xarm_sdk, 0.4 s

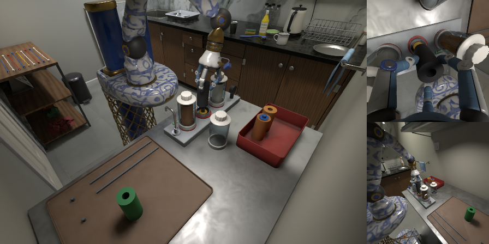R 411 82 181, -3 -27 -96, -65 -72 23, 43, tips 0 -29 146, 25 15 146, -27 16 147. Base. Camera 818 -453 582, -53 52 -67, 73 69 -4
arm.set_servo_cartesian([411.2, 81.8, 181.0, 166.6, -8.8, -39.9])
arm.set_gripper_position(259)
arm.move_thumb(0.0, -28.7, 145.8)
arm.move_index(25.1, 14.9, 145.7)
arm.move_middle(-26.8, 15.8, 146.5)
base.move(0.0, 0.0, 0.0)

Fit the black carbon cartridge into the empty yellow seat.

arm.set_servo_cartesian([410.7, 82.0, 172.3, 166.8, -8.8, -40.2])
arm.set_gripper_position(170)
arm.move_thumb(0.0, -8.8, 137.3)
arm.move_index(-0.8, 3.6, 133.7)
arm.move_middle(0.7, -0.4, 132.0)
base.move(-0.2, 0.1, 0.0)
